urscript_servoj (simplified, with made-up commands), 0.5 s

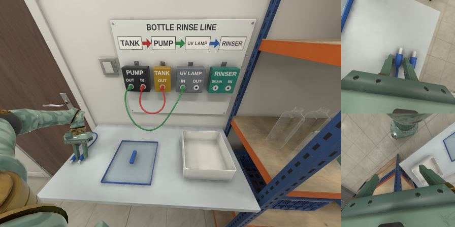R joints 138 42 -82 115 -96 135 -148, 309 -161 1274, 0 0 -100, 0 100 0, 110. L joints 90 83 -120 60 -98 102 152, 253 636 861, -37 -26 -89, -55 84 -2, 29. Torso joints 336. Base. Head 29 34. Camera 144 43 1390, 72 39 -57, 48 -88 0
right: servoj([2.4009, 0.7256, -1.4278, 2.0118, -1.6736, 2.3484, -2.5745])
right: rq_move(0)
left: servoj([1.5672, 1.4477, -2.1020, 1.0518, -1.7170, 1.7773, 2.6516])
left: rq_move(187)
set_torso([0.336])
set_base([0.000, 0.000, 0.0000])
set_head([0.4995, 0.6014])

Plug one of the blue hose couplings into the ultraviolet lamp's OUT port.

left: servoj([1.5666, 1.4479, -2.1017, 1.0593, -1.7210, 1.7738, 2.6631])
left: rq_move(254)
set_base([0.000, 0.000, 0.0001])
set_head([0.4975, 0.6011])
